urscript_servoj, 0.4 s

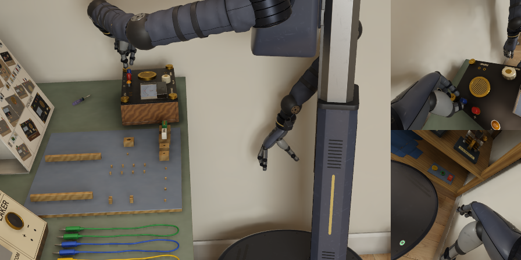R joints -44 21 -14 87 -4 -22 25, 70 -264 533, -33 -3 -94, 94 7 -33, 96, tips 15 -12 123, 21 106 124, 4 106 125, -13 107 122, -28 104 102. L joints 74 0 -80 53 103 -68 -61, 553 -120 943, 0 0 -100, 27 96 0, 6, tips 15 -32 126, 16 -63 127, 6 -43 78, -10 -41 64, -21 -40 58. Torso joints 740. Base. Camera -103 1770 1658, 20 -88 -44, -98 -21 -4
servoj([-0.7719, 0.3669, -0.2481, 1.5112, -0.0778, -0.3915, 0.4325]) # right
rq_move(0) # right
set_thumb([0.015, -0.012, 0.123]) # right
set_index([0.021, 0.106, 0.124]) # right
set_middle([0.004, 0.106, 0.125]) # right
set_ring([-0.013, 0.107, 0.122]) # right
set_little([-0.028, 0.104, 0.102]) # right
servoj([1.2923, 0.0059, -1.3899, 0.9271, 1.7939, -1.1870, -1.0578]) # left
rq_move(239) # left
set_thumb([0.015, -0.032, 0.126]) # left
set_index([0.016, -0.063, 0.127]) # left
set_middle([0.006, -0.043, 0.078]) # left
set_ring([-0.010, -0.041, 0.064]) # left
set_little([-0.021, -0.040, 0.058]) # left
set_torso([0.740])
set_base([0.000, 0.000, 0.0000])

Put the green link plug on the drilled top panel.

servoj([1.2920, 0.0064, -1.3901, 0.9287, 1.7937, -1.1865, -1.0572]) # left
rq_move(1) # left
set_thumb([0.016, 0.012, 0.123]) # left
set_index([0.024, -0.106, 0.124]) # left
set_middle([0.006, -0.105, 0.125]) # left
set_ring([-0.010, -0.041, 0.065]) # left
set_little([-0.022, -0.039, 0.059]) # left
